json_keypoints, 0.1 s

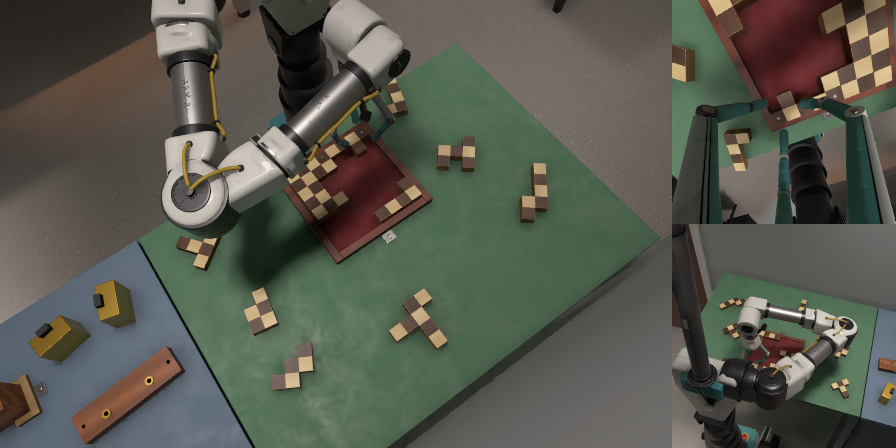R 305 -47 56, 1 0 -100, -81 -59 -1, 55, tips 0 -34 199, 29 17 200, -29 17 200. Base. Camera 796 -373 961, -35 17 -92, 57 82 -7
{"arm": {"points": [304.1, -47.0, 175.6, 335.7, -25.0, 55.9, 275.0, -69.4, 55.3], "thumb": [0.0, -34.3, 199.4], "index": [29.3, 16.6, 199.6], "middle": [-29.5, 16.9, 199.7]}, "base": [0.0, 0.0, 0.000]}

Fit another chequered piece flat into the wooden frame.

{"arm": {"points": [262.7, 29.1, 175.7, 285.8, 60.4, 56.0, 241.8, -1.6, 55.5], "thumb": [0.0, -34.8, 200.0], "index": [29.9, 16.9, 199.7], "middle": [-30.1, 17.1, 199.8]}}
